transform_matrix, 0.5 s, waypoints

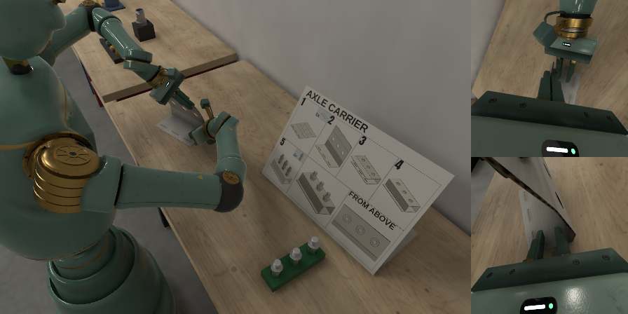R 481 62 18, -12 77 -63, 99 16 2, 22. L 479 72 136, 53 -32 -79, -85 -24 -47, 1. Base. Camera 116 -740 785, 39 58 -71, 82 -57 -2
right matrix: -0.119 0.986 -0.116 0.481 0.616 0.165 0.770 0.062 0.778 0.020 -0.628 0.018; gripper: 0.022
left matrix: 0.039 -0.849 0.527 0.479 -0.914 -0.244 -0.324 0.072 0.404 -0.469 -0.785 0.136; gripper: 0.001
base: 0.000 0.000 0.000

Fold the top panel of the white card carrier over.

right matrix: -0.119 0.986 -0.115 0.481 0.627 0.164 0.762 0.061 0.770 0.018 -0.638 0.011
left matrix: 0.111 -0.904 0.413 0.516 -0.893 -0.273 -0.359 0.088 0.437 -0.329 -0.837 0.150; gripper: 0.082
